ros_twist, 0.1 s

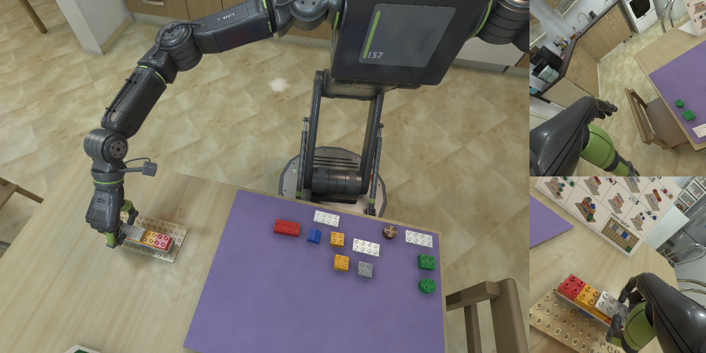R 511 -598 55, 3 5 -100, 99 -14 3, 12, tips 17 29 104, 18 66 106, 6 45 63, -10 43 56, -22 42 51. L 442 288 305, 0 -1 -100, -100 0 0, 96, tips 15 12 123, 21 -106 124, 4 -106 125, -13 -107 122, -28 -104 102. Base. Camera 746 -232 738, -53 -7 -85, -11 99 -1

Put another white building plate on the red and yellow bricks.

right_twist: {linear: {x: 0.009, y: -0.010, z: 0.075}, angular: {x: -0.04, y: -0.03, z: -0.03}}
right_gripper: {position: 0.000}
right_thumb: {thumb_x: 0.000, thumb_y: 0.000, thumb_z: 0.000}
right_index: {index_x: 0.000, index_y: 0.000, index_z: 0.000}
right_middle: {middle_x: 0.000, middle_y: 0.000, middle_z: 0.000}
right_ring: {ring_x: 0.000, ring_y: 0.000, ring_z: 0.000}
right_little: {little_x: 0.000, little_y: 0.000, little_z: 0.000}
left_twist: {linear: {x: 0.010, y: -0.008, z: -0.002}, angular: {x: 0.02, y: 0.02, z: 0.00}}
left_gripper: {position: 0.096}
left_thumb: {thumb_x: 0.000, thumb_y: 0.000, thumb_z: 0.000}
left_index: {index_x: 0.000, index_y: 0.000, index_z: 0.000}
left_middle: {middle_x: 0.000, middle_y: 0.000, middle_z: 0.000}
left_ring: {ring_x: 0.000, ring_y: 0.000, ring_z: 0.000}
left_little: {little_x: 0.000, little_y: 0.000, little_z: 0.000}
cmd_vel: {linear: {x: 0.000, y: 0.000}, angular: {z: 0.00}}
